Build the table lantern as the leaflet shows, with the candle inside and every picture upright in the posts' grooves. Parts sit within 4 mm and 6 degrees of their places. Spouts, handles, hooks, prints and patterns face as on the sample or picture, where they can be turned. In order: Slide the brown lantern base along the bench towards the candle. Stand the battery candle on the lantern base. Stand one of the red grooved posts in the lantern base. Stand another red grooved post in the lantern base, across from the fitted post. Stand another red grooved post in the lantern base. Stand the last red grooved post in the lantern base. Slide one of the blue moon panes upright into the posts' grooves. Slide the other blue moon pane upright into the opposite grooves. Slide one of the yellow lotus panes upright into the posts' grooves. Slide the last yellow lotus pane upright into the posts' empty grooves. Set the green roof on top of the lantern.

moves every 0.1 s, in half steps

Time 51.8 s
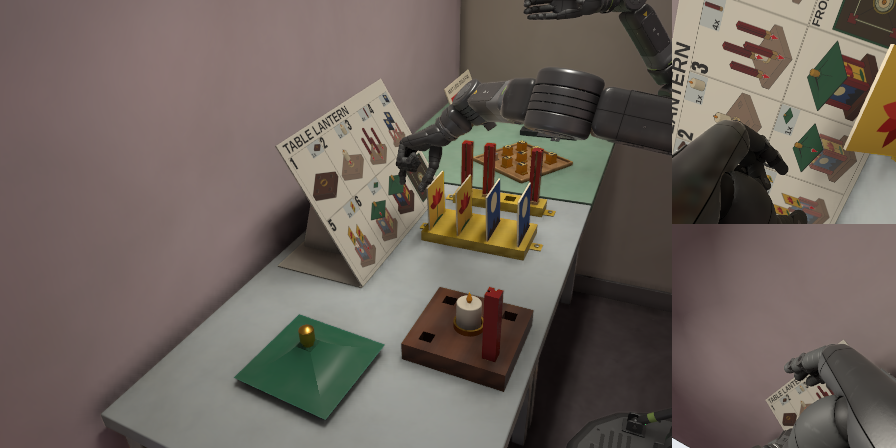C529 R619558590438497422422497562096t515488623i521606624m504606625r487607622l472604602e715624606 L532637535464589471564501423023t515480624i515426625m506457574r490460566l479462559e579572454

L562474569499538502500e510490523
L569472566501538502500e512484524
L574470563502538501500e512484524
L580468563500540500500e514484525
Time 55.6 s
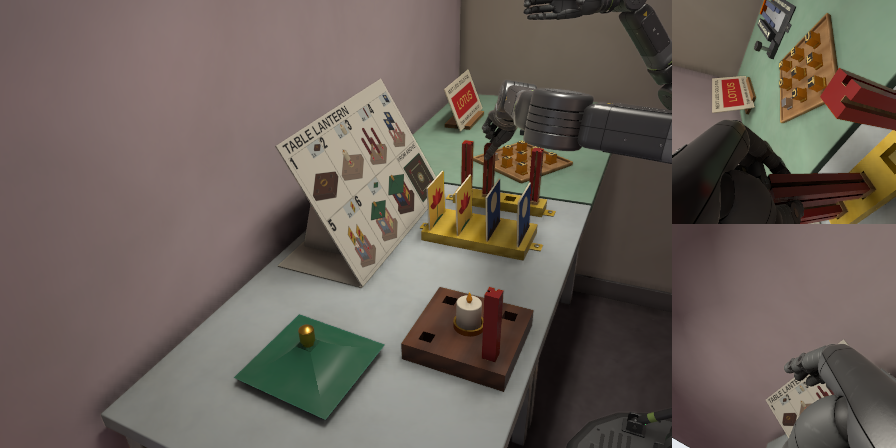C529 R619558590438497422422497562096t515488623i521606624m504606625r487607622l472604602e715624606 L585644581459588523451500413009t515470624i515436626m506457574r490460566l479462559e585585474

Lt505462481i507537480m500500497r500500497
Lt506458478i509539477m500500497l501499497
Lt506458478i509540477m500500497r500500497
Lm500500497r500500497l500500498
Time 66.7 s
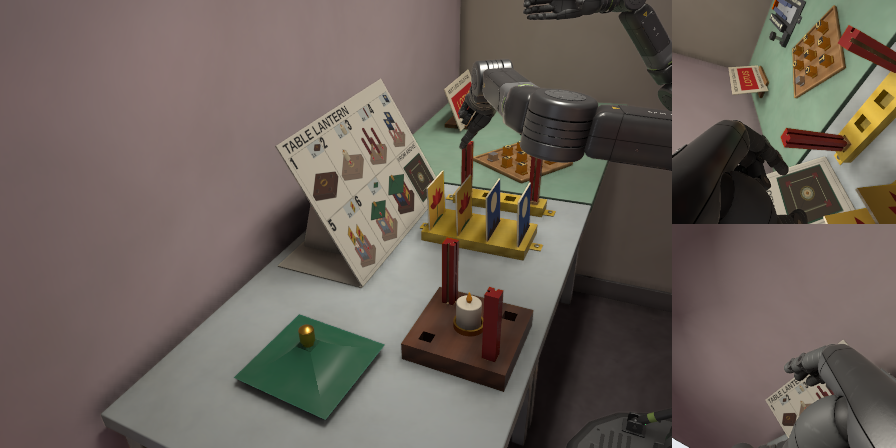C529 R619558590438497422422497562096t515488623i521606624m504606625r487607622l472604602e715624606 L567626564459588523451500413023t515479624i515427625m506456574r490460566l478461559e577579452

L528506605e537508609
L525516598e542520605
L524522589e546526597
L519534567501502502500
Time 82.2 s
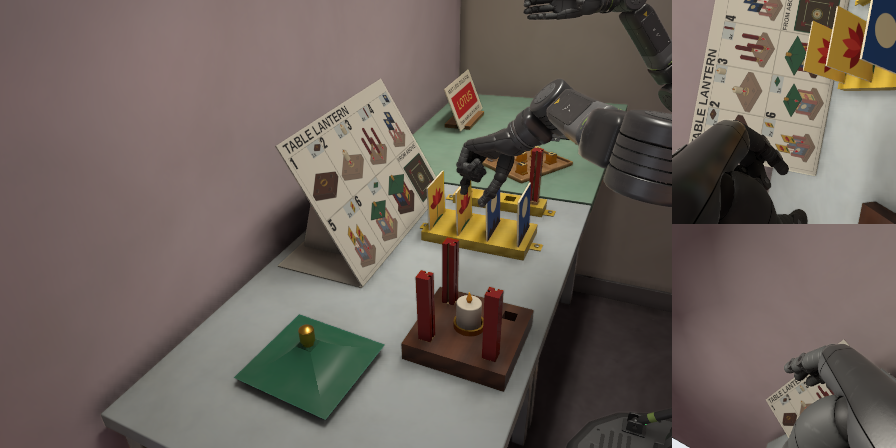C529 R619558589438497422422497562096t515488623i521606624m504606625r487607622l472604602e715624606 L556624490456588481543502410023t515479624i515427625m506456574r490460566l478461560e585569399

L566496586501526498500e479480571
L564496584501526498500e482482574
L564498584500528500500e484482574
L564498586500528500500e487484579
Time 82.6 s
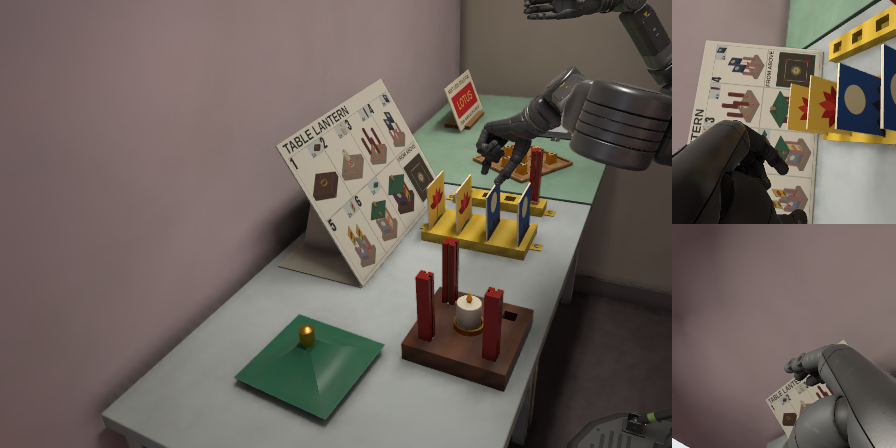C529 R619558590438497422422497562096t515488623i521606624m504606625r487607622l472604602e715624606 L569624509454588489524501403023t515479624i515427625m506456574r490460566l478461560e581565415

L564496586501526498500e491488580
L564496586501526498500e496490584
L566496586501528498500e500490583
L566496584501528498500e503494582
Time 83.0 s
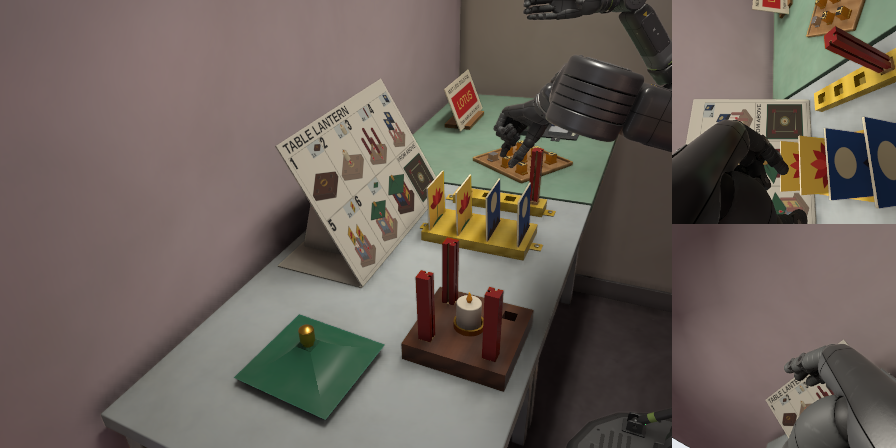C529 R619558590438497422422497562096t515488623i521606624m504606625r487607622l472604602e715624606 L583623528453588498505500400023t515479624i515427625m506456574r490460566l478461560e580562433

L567496582502528499500e507496581
L565496582502528501500
L565498582500528500500
L565504582501530498500
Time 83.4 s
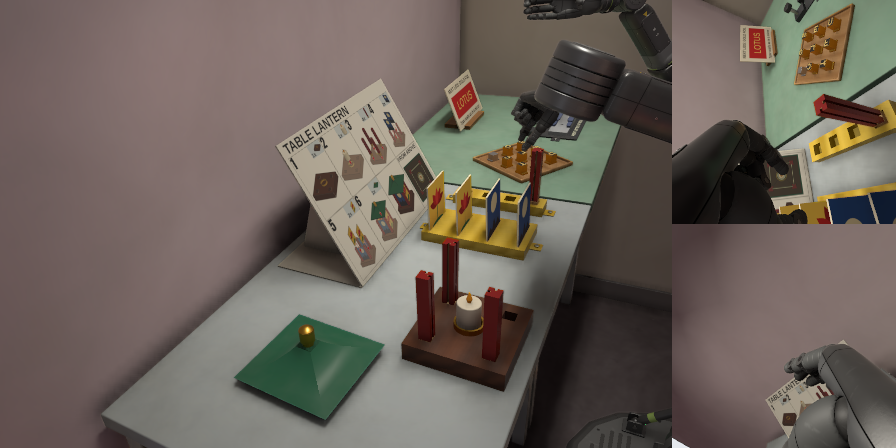C529 R619558590438497422422497562096t515488623i521606624m504606625r487607622l472604602e715624606 L596623547454589507485500401023t515479624i515427625m506456574r490460566l478461560e582562450

L564512579501532498500
L559524574501534498500e518520571
L550536561501534498500
L533548540501532498500
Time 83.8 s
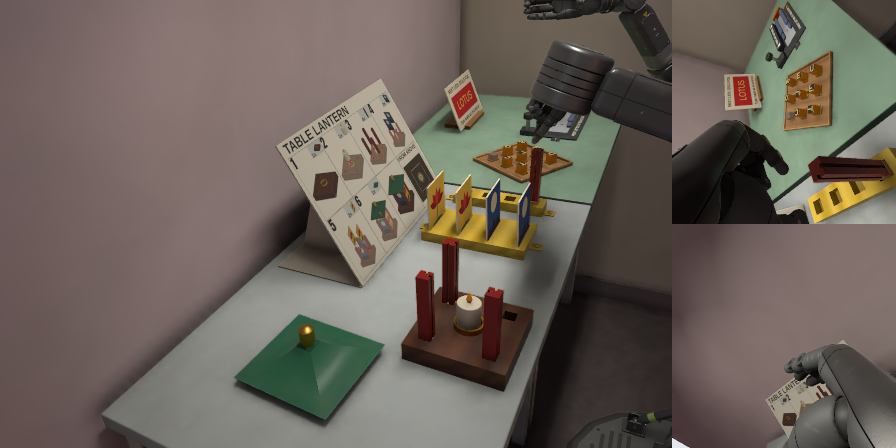C529 R619558590438497422422497562096t515488623i521606624m504606625r487607622l472604602e715624606 L608628564458589517462500408023t515479624i515427625m506456574r490460566l478461560e585566465

L516552519500526500500
L505552503502514501500
L503550497
L501544496
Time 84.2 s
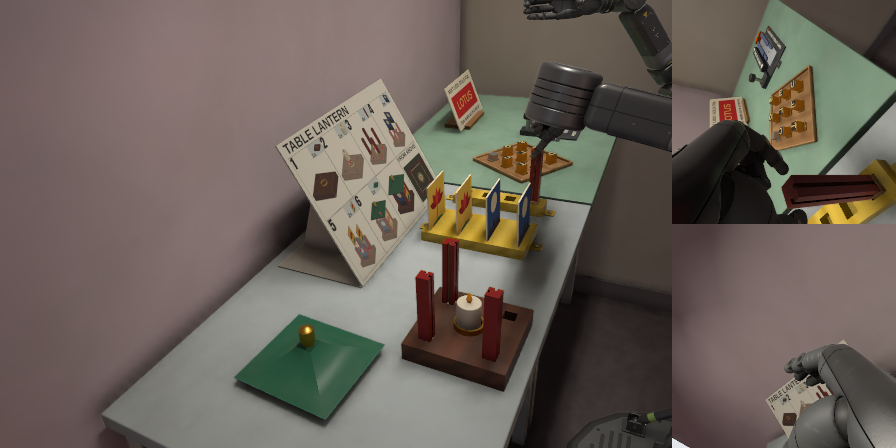C529 R619558590438497422422497562096t515488623i521606624m504606625r487607622l472604602e715624606 L611639567461589522451500413023t515479624i515427625m506456574r490460566l478461560e584575468

L501534496500500500500
L501518498
hold
hold
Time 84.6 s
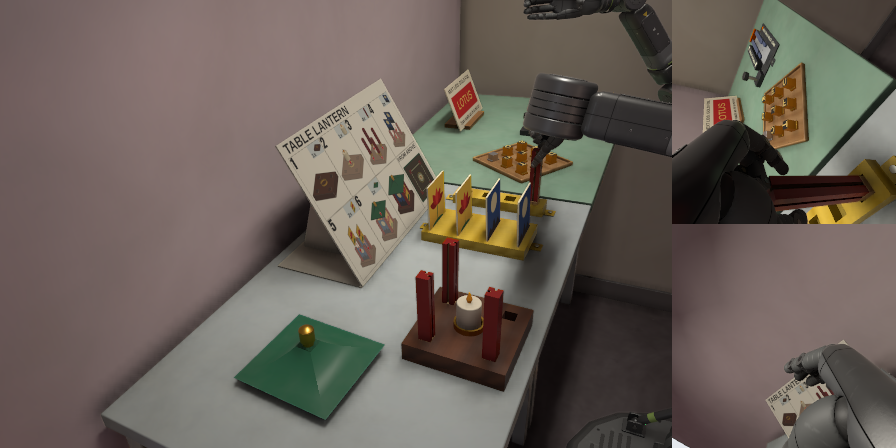C529 R619558590438497422422497562096t515488623i521606624m504606625r487607622l472604602e715624606 L611644567461589522451500413023t515479624i515427625m506456574r490460566l478461560e583578469

L499498496
hold
hold
L501498496
L500498494
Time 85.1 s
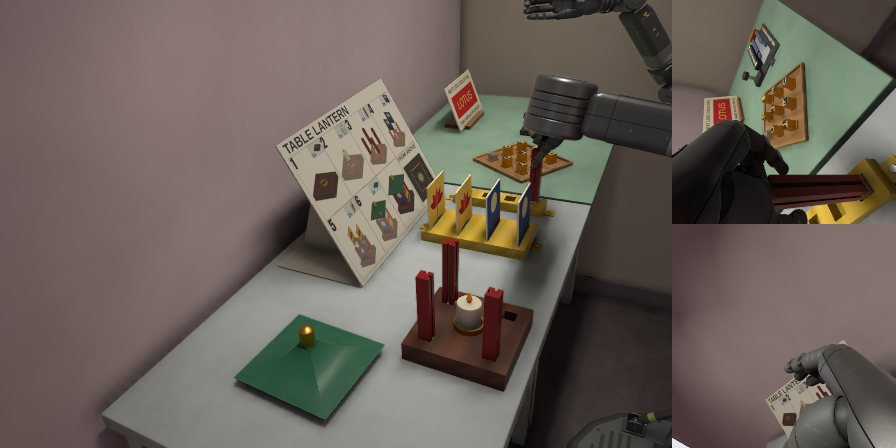C529 R619558590438497422422497562096t515488623i521606624m504606625r487607622l472604602e715624606 L611645567461589522451500413023t515479624i515427625m506456574r490460566l478461560e583578468

hold
hold
hold
Lt500497500i500502500
Lt500495500i500504500
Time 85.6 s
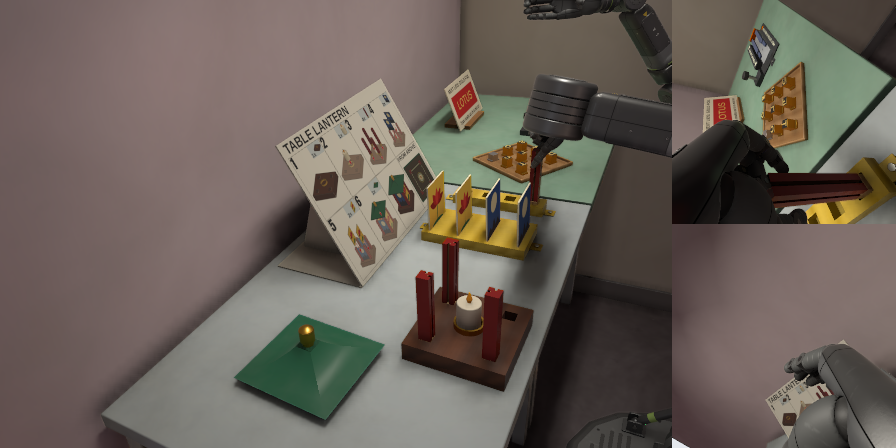C529 R619558590438497422422497562096t515488623i521606624m504606625r487607622l472604602e715624606 L610645567461589522451500413021t515478624i515428625m506456574r490460566l478461560e583578468

hold
Lt500496500i500504500
Lt500496500i499504500
Lt500496500
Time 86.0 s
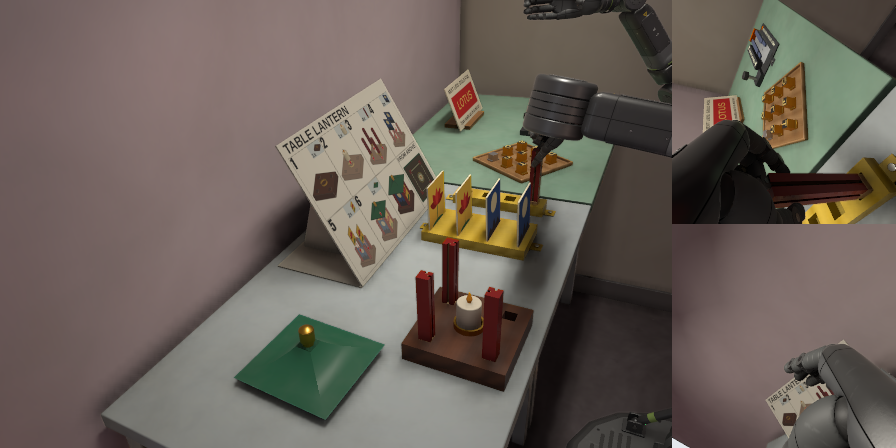C529 R619558590438497422422497562096t515488623i521606624m504606625r487607622l472604602e715624606 L610645567461589522451500413014t515473624i515432625m506456574r490460566l478461560e583578468

Lt500496500i500504500
Lt500496500i500504500
Lt500496500i500504500
Lt500500499i500501500
Lt502484495i503516495m500500498r500500498l501500499
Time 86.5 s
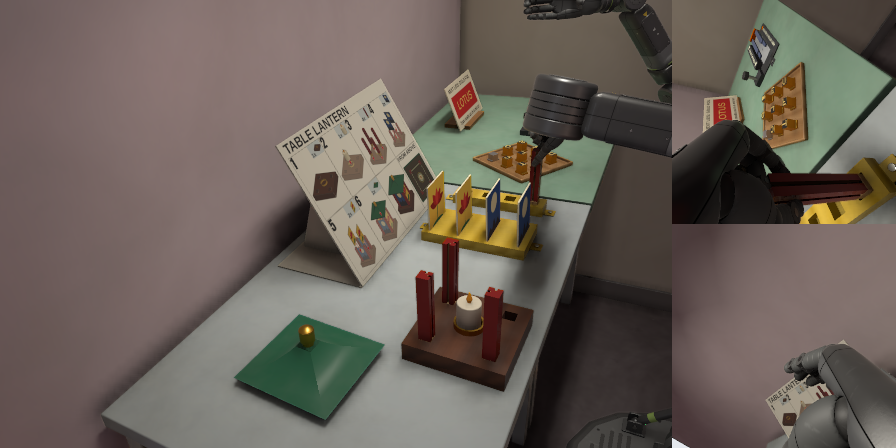C529 R619558590438497422422497562096t515488623i521606624m504606625r487607622l472604602e715624606 L610645567461589522451500413010t515470625i515434626m506456574r490460566l478461560e583578468

Lt504468486i506532486m500500497r500500497l501500497
Lt505458478i508540477m500500497
Lm500500497r500500497l501500497
Lt505459478i508540477m500500497r500500497l501500498
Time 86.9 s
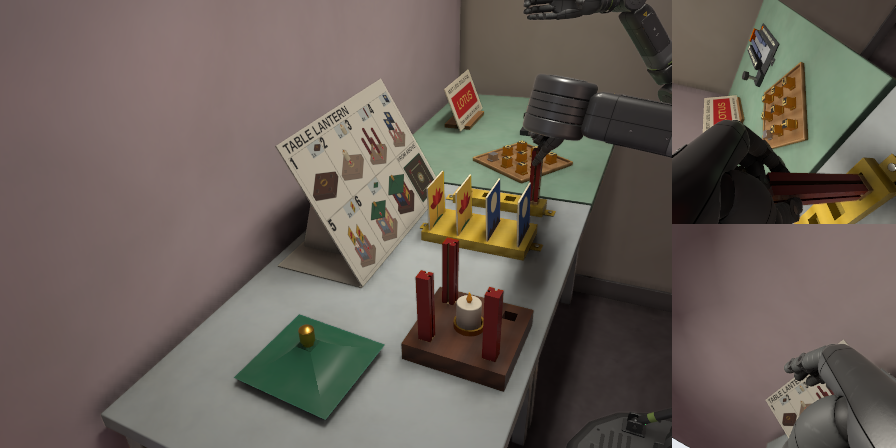C529 R619558590438497422422497562096t515488623i521606624m504606625r487607622l472604602e715624606 L610645567461589522451500413006t515467624i515437625m506456571r490460563l479461557e583578468

Lm500500497l501500498
Lm500500497r500500497l500500498
L501494496
L501478496m500500497r500499497l500500498e504482501
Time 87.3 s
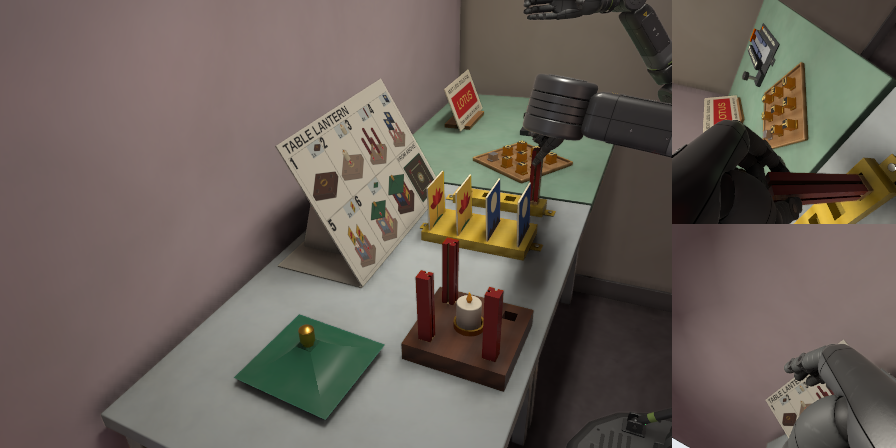C529 R619558590438497422422497562096t515488623i521606624m504606625r487607622l472604602e715624606 L610644566461589522451500413006t515467624i516436625m506456567r490460559l479460554e583578468

L501458496e507464498
L501440496500504500500m500500497r500499498l500499498
L502430492500510500500
L502424478500522500500
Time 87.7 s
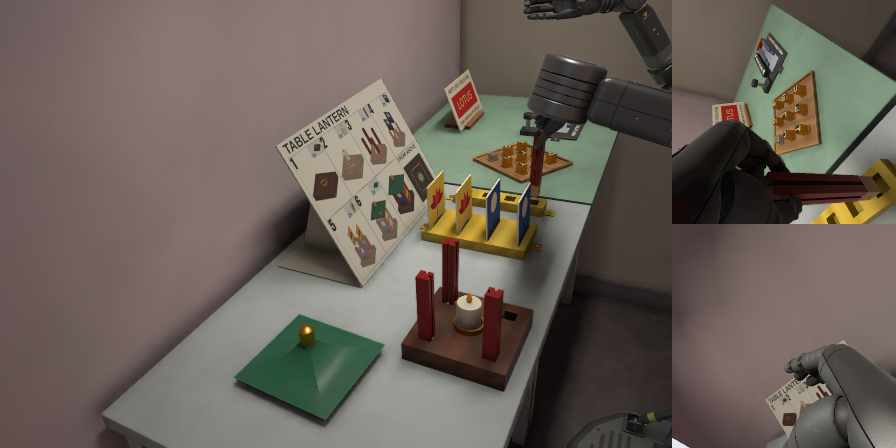C529 R619558590438497422422497562096t515488623i521606624m504606625r487607622l472604602e715624606 L611632566462589524447500415006t515467623i516436625m506456564r490459557l478460552e584570466

L501430457500532500500t506460478m500499498r500499499l500499499
L502450432500538500500
L502470407500538500500
L500492394501536498500r499499499
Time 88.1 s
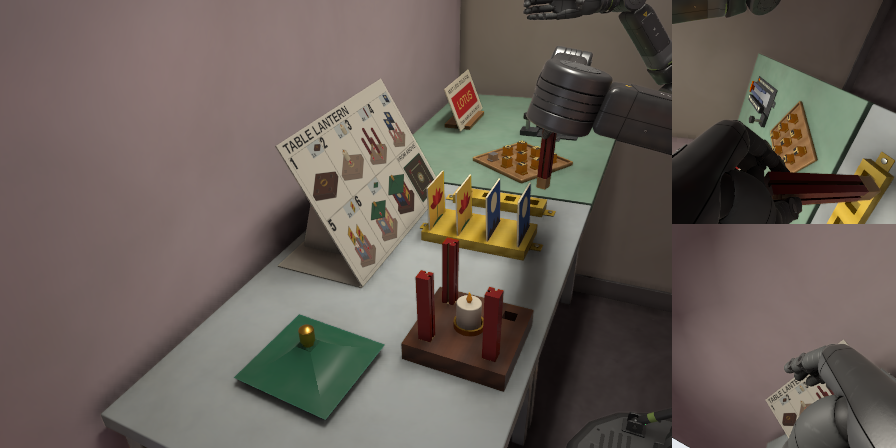C529 R619558590438497422422497562096t515488623i521606624m504606625r487607622l472604602e715624606 L611623551469589533427500432006t515467623i516436625m506455562r490458556l478459551e580569451

L493502386501536498500e474538396
L483506386498536499500
L474506387498536499500
L466508389498534499500
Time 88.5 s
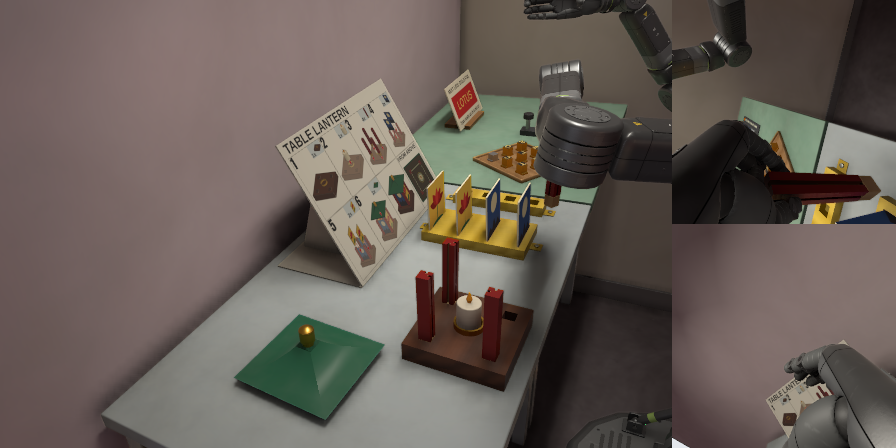C529 R619558590438497422422497562096t515488623i521606624m504606625r487607622l472604602e715624606 L608624529479589540412501453006t515467623i516436625m506455562r490458556l478459551e576578429

L459508390498534499500e506546400
L453506392498534499500e514536411
L450504395498534499500e518532418
L445506398498532499500e521524429
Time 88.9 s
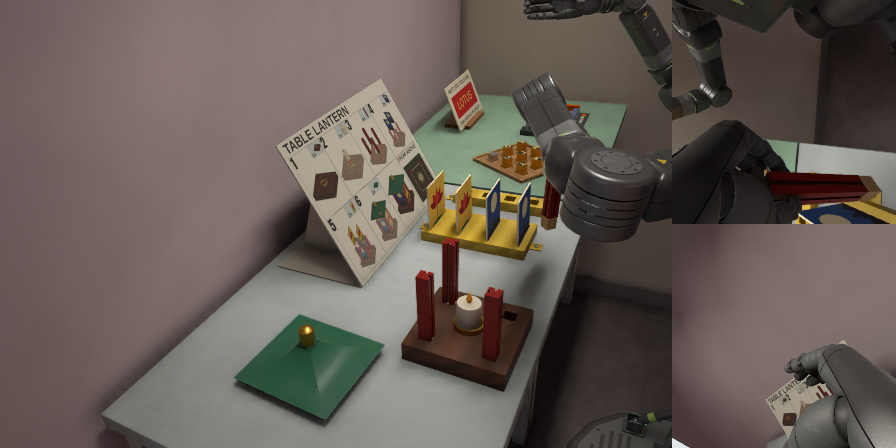C529 R619558590438497422422497562096t515488623i521606624m504606625r487607622l472604602e715624606 L599625507489589544403501476006t515467623i516436625m506455562r490458556l478459551e578587409

L442506399498532499500e521518437
L440506399498532501500e521516446
L438504400498534501500e518510455
L435506402498534499500e516506465
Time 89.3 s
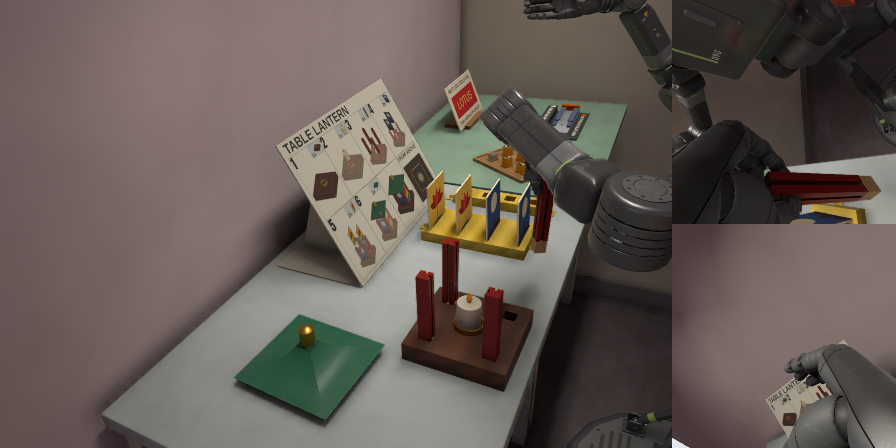C529 R619558590438497422422497562096t515488623i521606624m504606625r487607622l472604602e715624606 L587625487500589546400500499006t515467623i516436625m506455562r490458556l478459551e583590396

L435506404498532499500
L434508406496532501500
L436510406496534501500
L437514411498536501500
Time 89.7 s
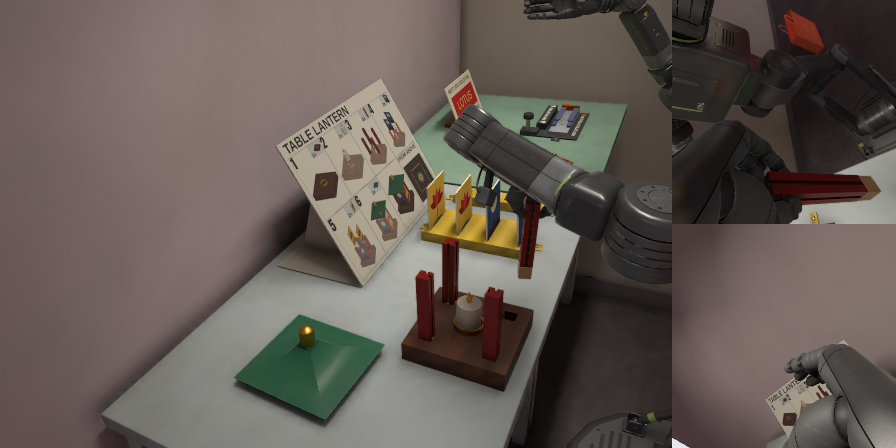C529 R619558589438497422422497562096t515488623i521606624m504606625r487607622l472604602e715624606 L574627467511589545403501523006t515467623i516436625m506455562r490458556l478459551e586591392

L442516416498538501500e497498503
L454520434496536501500e492494512
Re500500500 L467522454496532501500e492478514
L480520474496524501500e494474515
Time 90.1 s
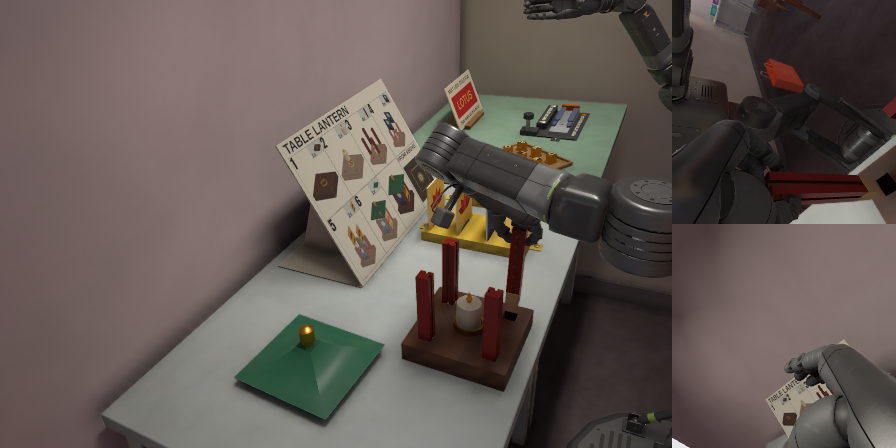C529 R619558589438498422422497562096t515488623i521606624m504606625r487607622l472604602e715624606 L566631455522589541411500546006t515467623i516436625m506455562r490458556l478459551e585590393

L491512487498516501500e494476513
L499508496498508501500
hold
hold
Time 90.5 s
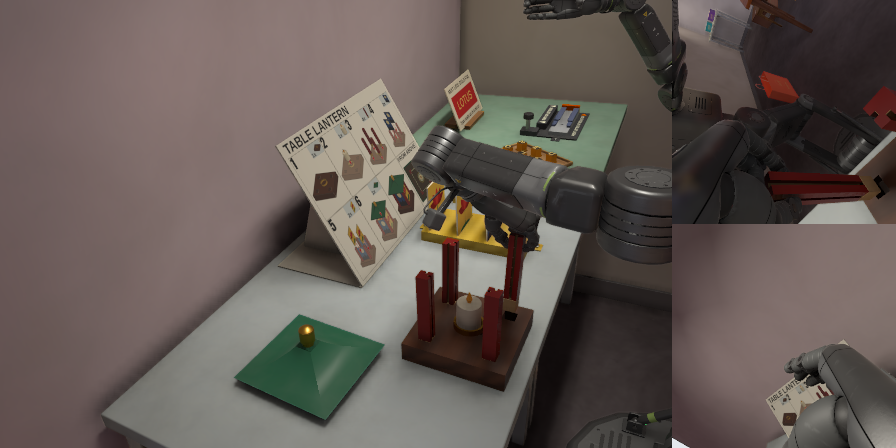C529 R619558590438497422422497562096t515488623i521606624m504606625r487607622l472604602e715624606 L565632454523589539414500550006t515467623i516436625m506455562r490458556l478459551e584587395

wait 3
L502498501
hold
Lt507461479r500499500
hold
hold
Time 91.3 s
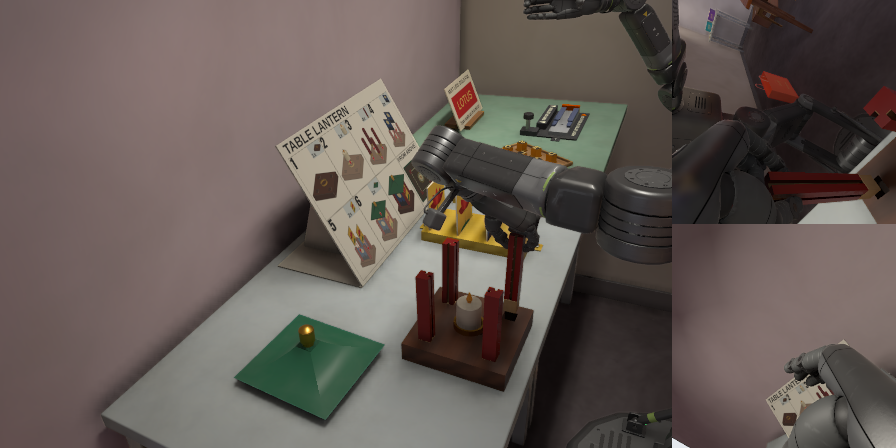C529 R619558589438497422422497562096t515488623i521606624m504606625r487607622l472604602e715624606 L565632454523589539414501550006t516467623i516436625m506455562r490457556l478459551e584587395

L501506502498500499500
L499514504497498497500
L499516504
L499516502
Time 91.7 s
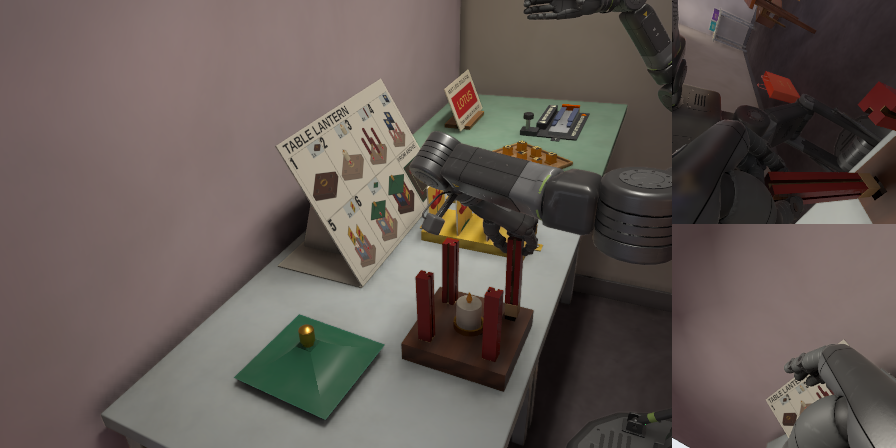C529 R619558590438497422422497562096t515488623i521606624m504606625r487607622l472604602e715624606 L565635455524590537413503550006t517467624i516436625m506455562r490457556l478459551e583588396

L500516500
L502516499
L502508499
hold
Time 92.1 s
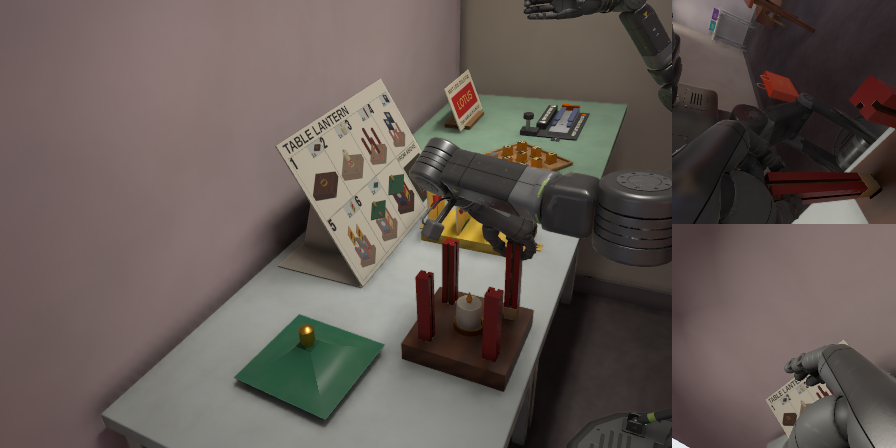C529 R619558590438497422422497562096t515488623i521606624m504606625r487607622l472604602e715624606 L565637455524589538413502550006t516467623i515436625m506455562r490457556l478459551e583589396

L501508498498500499500
hold
L501506498
L501500498
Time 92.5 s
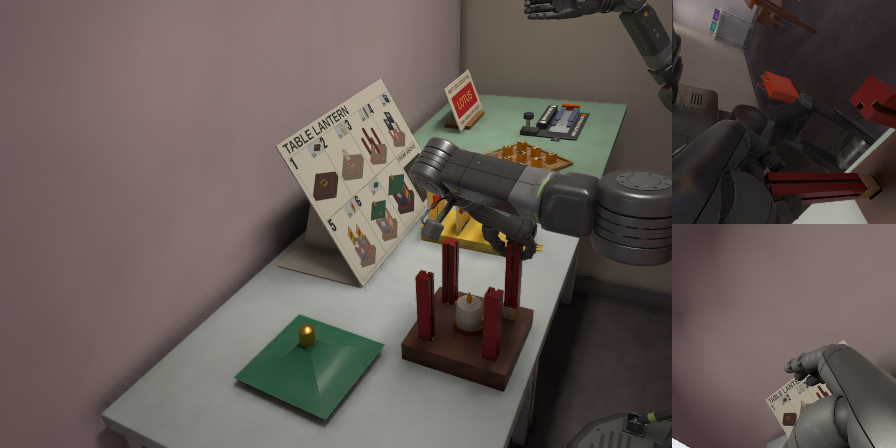C529 R619558590438497422422497562096t515488623i521606624m504606625r487607622l472604602e715624606 L565637455524590537413503550006t516467623i515436625m506455562r490457556l478459551e583589397

L502494499
L502488499
L502484499
hold
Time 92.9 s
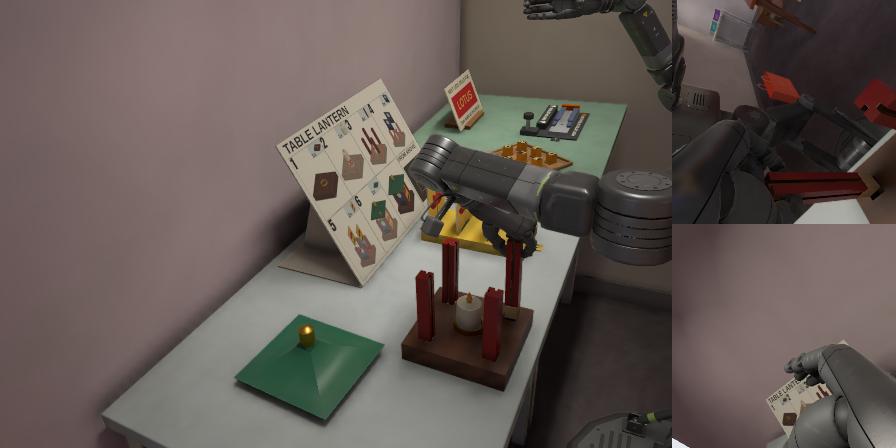C529 R619558589438497422422497562096t515488623i521606624m504606625r487607622l472604602e715624606 L565636455524590537413503550006t517467624i516436625m506455562r490457556l478459551e583588397

hold
Lt504461479i508541476
L501498498
hold
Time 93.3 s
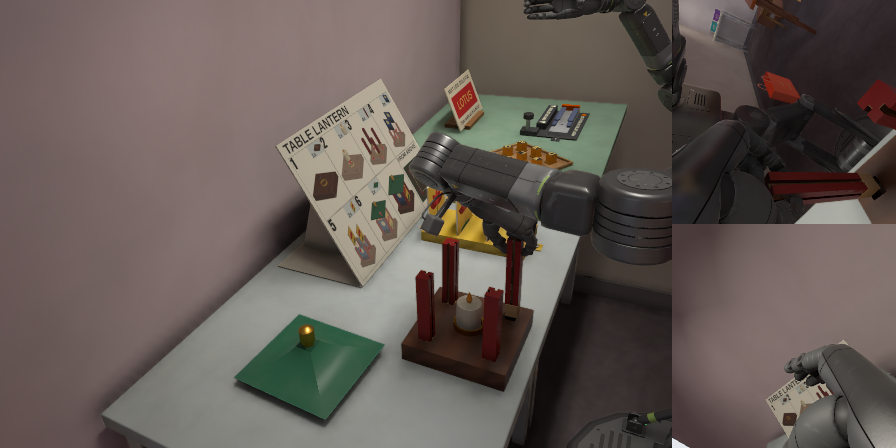C529 R619558590438497422422497562096t515488623i521606624m504606625r487607622l472604602e715624606 L565635455524590537413503550006t516467623i516436625m506455562r490457556l478459551e583588397

L501504498503506503500
L502510501505510503500
L502512501503508503500
L501510498
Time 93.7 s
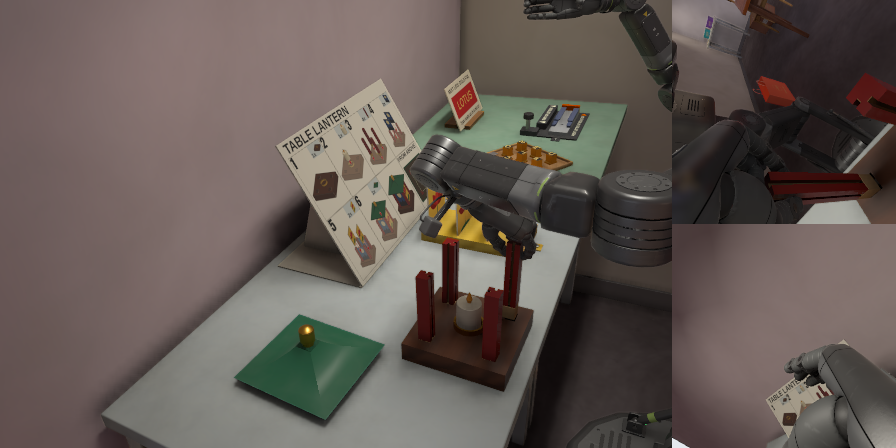C529 R619558589438497422422497562096t515488623i521606624m504606625r487607622l472604602e715624606 L565637455525589538416501554006t516467623i516436625m506455562r490457556l478459551e583589397

L501506498
hold
hold
L502512499499498502500
L502524499499496502500
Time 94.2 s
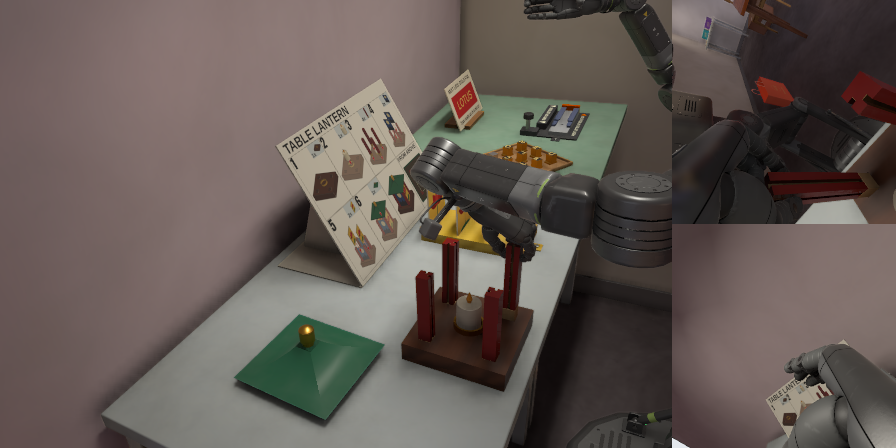C529 R619558590438497422422497562096t515488623i521606624m504606625r487607622l472604602e715624606 L565638455524589538416500554006t516467623i516436625m506455562r490457556l478459551e583589397

L501530498498496501500
L500532500
L498534499
L498534499500498500500e500502500
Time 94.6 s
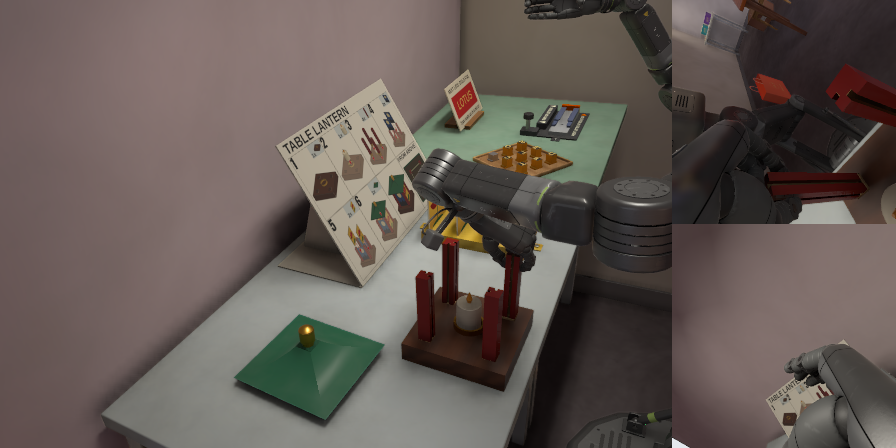C529 R619558590438497422422497562096t515488623i521606624m504606625r487607622l472604602e715624606 L565644455523590537415500552006t515467623i515436625m506455562r490457556l478459551e583591397

L499534498e499504502
L501538498t507461478i509541477
L501538498
hold
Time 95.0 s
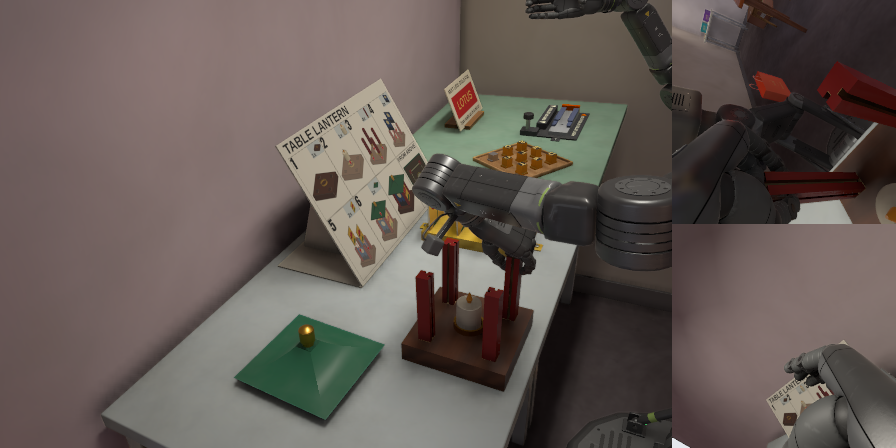C529 R620558590438497422422497562096t515488623i521606624m504606625r487607622l472604602e715624606 L565645455523589538414500551006t514466623i515435624m506455562r490457556l478459551e583591397

hold
L502518501
L504502501499500502500
L504500501
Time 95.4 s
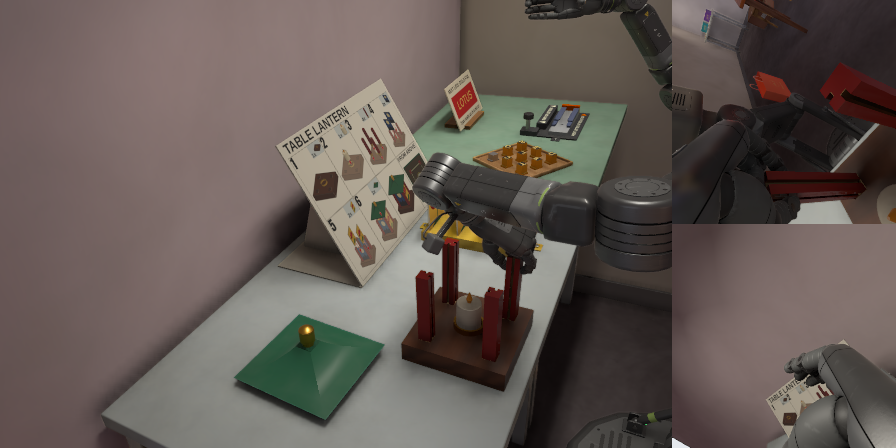C529 R620558589438497422422497562096t515488623i521606624m504606625r487607622l472604602e715624606 L565644455522590538414500551006t514465623i515435624m506455562r490457556l478459551e583591396

hold
hold
hold
L502498501t502479492i504523492
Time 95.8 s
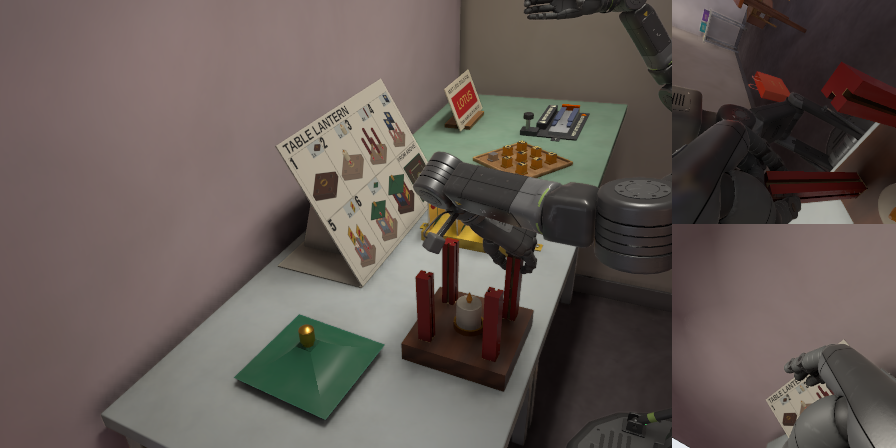C529 R619558590438497422422497562096t515488623i521606624m504606625r487607622l472604602e715624606 L565644455522590538414499551006t515466623i515435624m506455562r490457556l478459551e583591396

L502494501t499500500i500501500
L502492501t500501500i500499500
L502488501t500501500i500498500
L502484501t500501499i500498500
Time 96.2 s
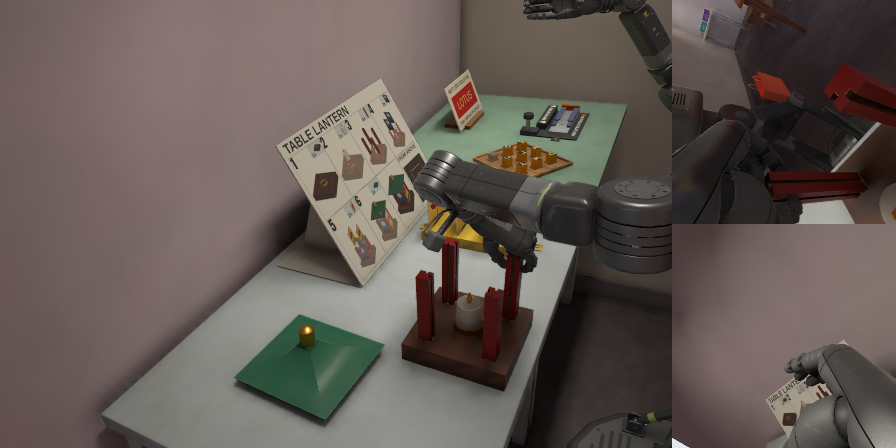C529 R619558589438497422422497562096t515488623i521606624m504606625r487607622l472604602e715624606 L565643455522590538414499551010t515468623i515432625m506455562r490457556l478459551e583591396

L502482499t500501500i500498500
L502474499t500511500i500492500m500501504r500502503l500500502
L502464499t500510501i500493500m500502507r500501503l500501503
L501446498i500496501m500501508r500502506l501502506
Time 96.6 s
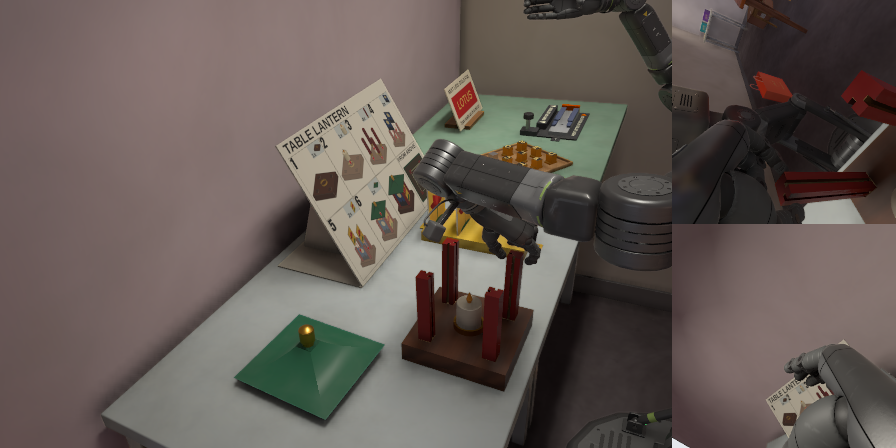C529 R619558590438497422422497562096t515488623i521606624m504606625r487607622l472604602e715624606 L565638455522590538414499551020t515476624i515426625m506456566r490458558l478459553e584589396

L501434498i500501501m500501507r500500504e501462502
L502430501i500502500m500500505r500501503l500500503e503442505
L502438501r500500502l500500502e504438507
L502452499t500501500m500499502r500500502e505452505
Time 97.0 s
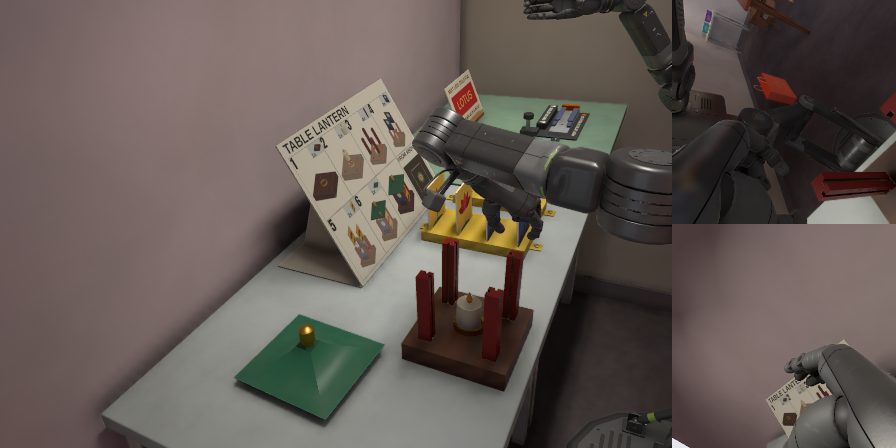C529 R619558589438497422422497562096t515488623i521606624m504606625r487607622l472604602e715624606 L565625455522590538414499551022t515479624i515427625m506457573r490459563l478460557e584579396

L502468499r500500502l501501502e505466503
L501484498r500500502l501500501
Ll501500501
Lr500501501
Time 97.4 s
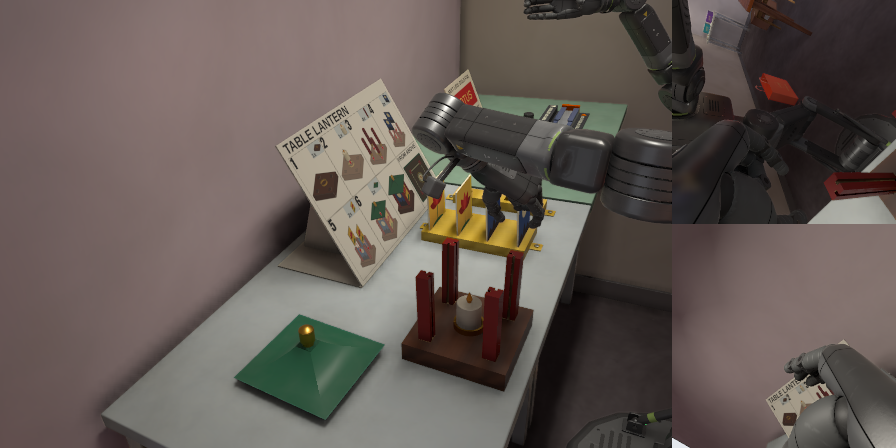C529 R619558590438497422422497562096t515488623i521606624m504606625r487607622l472604602e715624606 L565621455522590538414499551023t515480624i515427625m506456574r490459565l479461559e585575397

Lr500501501
L502498501
L502498507
L501498525499500502500
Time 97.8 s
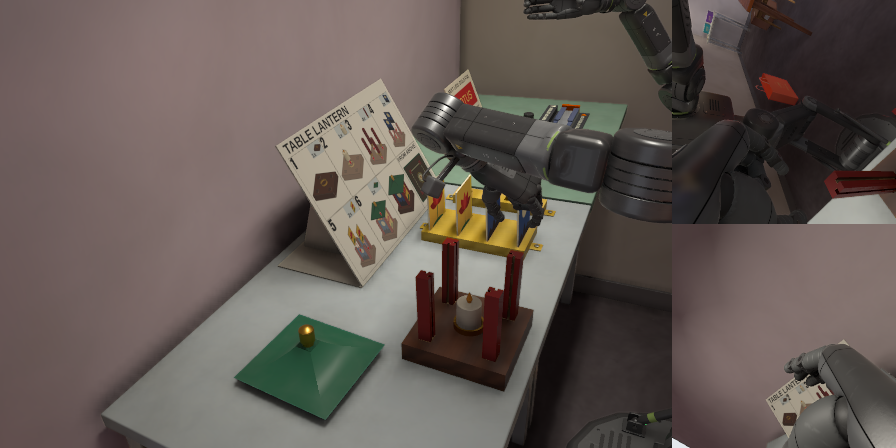C529 R619558589438497422422497562096t515488623i521606624m504606625r487607622l472604602e715624606 L565621456522590538414499551023t515480624i515427625m506456574r490460566l479461559e585575397

L502498552497500503500
L505500582497500505500
L512502609497498505500
L521504628498498506500
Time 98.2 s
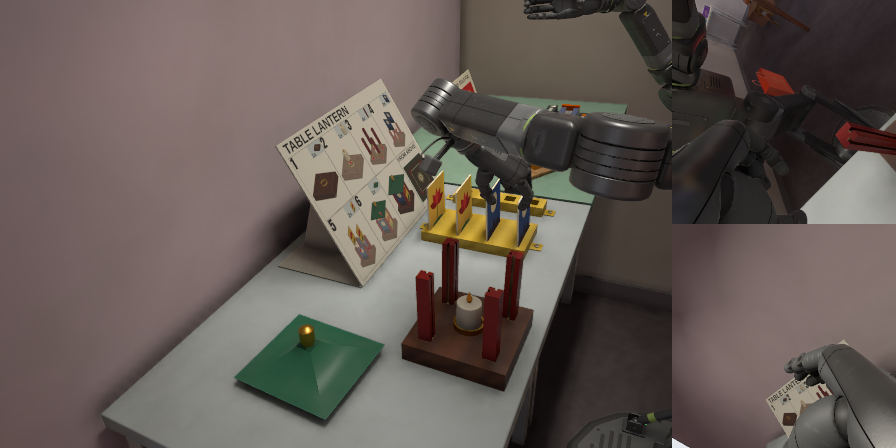C529 R619558589438497422422497562096t515488623i521606624m504606625r487607622l472604602e715624606 L566621475519591536414498551023t515480624i515427625m506456574r490460566l479461559e580574409

L535508640499498504500
L551510650e484500614
L564512648e492500616
L574512640501498498500
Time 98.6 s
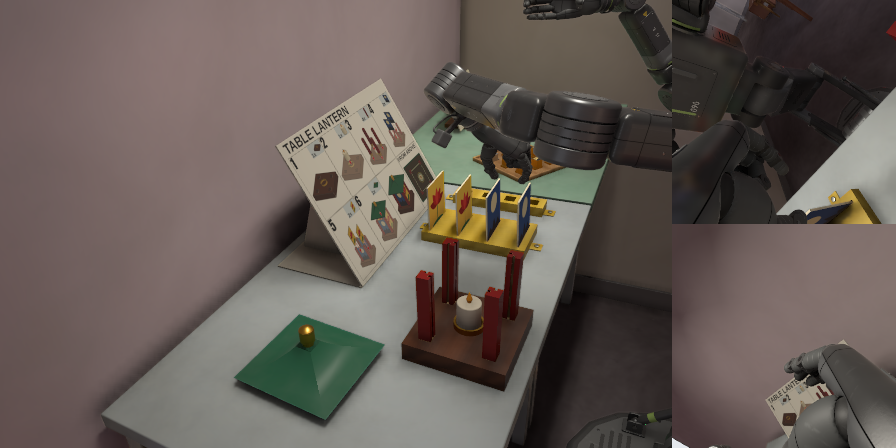C529 R619558590438497422422497562096t515488623i521606624m504606625r487607622l472604602e715624606 L576624506518592535414497551023t515480624i515427625m506456574r490460566l479461559e576574432

L577512622503498497500
L572512600503498497500
L561508574503498497500
L545504549501498496500e509506544
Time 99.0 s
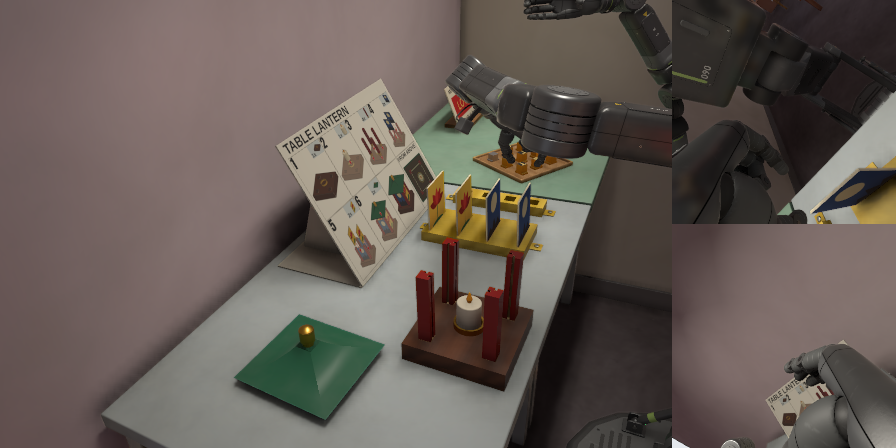C529 R619558590438497422422497562096t515488623i521606624m504606625r487607622l472604602e715624606 L590626527520591535413500550023t515480624i515427625m506456574r490460566l479461559e577577450

L523500521e505502520
L507498504502500499500e502498507
hold
hold
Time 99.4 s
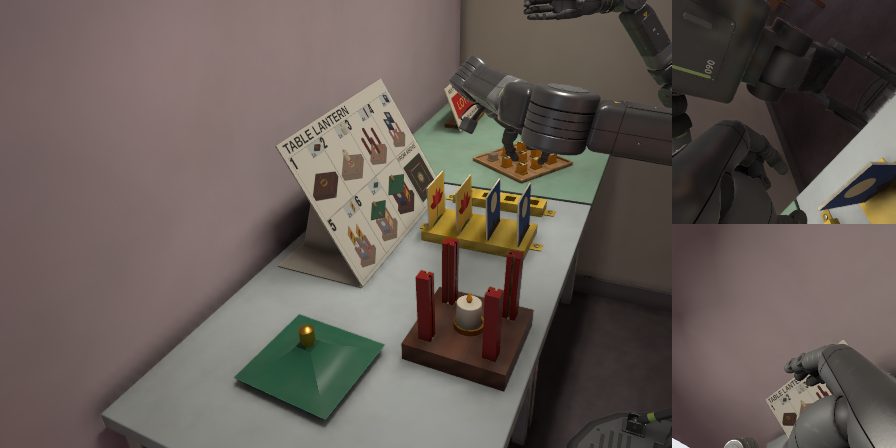C529 R619558590438497422422497562096t515488623i521606624m504606625r487607622l472604602e715624606 L592627529521591536413500549023t515480624i515427625m506456574r490460566l479461559e578577453

hold
hold
hold
L502498494
hold
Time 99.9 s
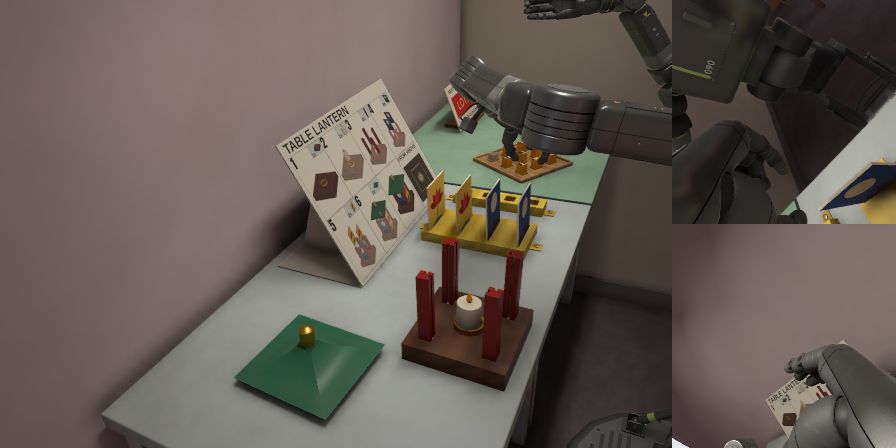C529 R619558590438497422422497562096t515488623i521606624m504606625r487607622l472604602e715624606 L592627529521591536413500549023t515480624i515427625m506456574r490460566l479461559e578577452

hold
hold
hold
L501516498t500496500i500504500
L501536498
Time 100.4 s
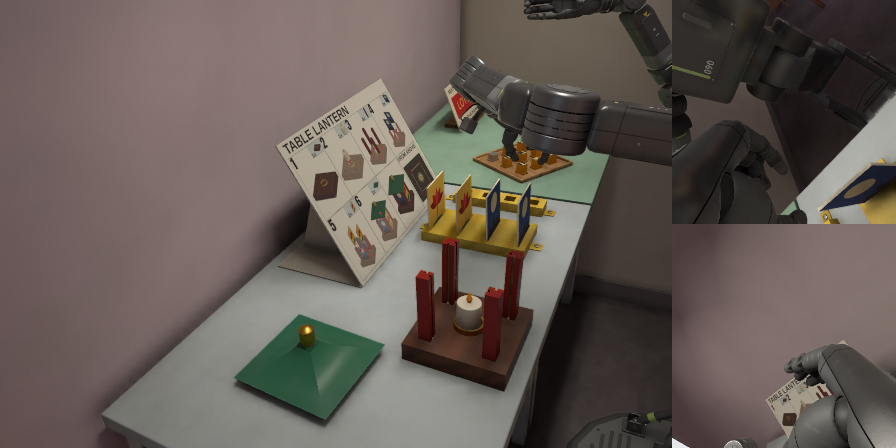C529 R619558590438497422422497562096t515488623i521606624m504606625r487607622l472604602e715624606 L592628529521591536413500549023t515479624i515427625m506456574r490460566l479461559e578578452

L501548496t500496500i500504500
L501548496t500497500i500504500
L501550496t500497500i500504500e498520506
L501550496t500497500i500504500
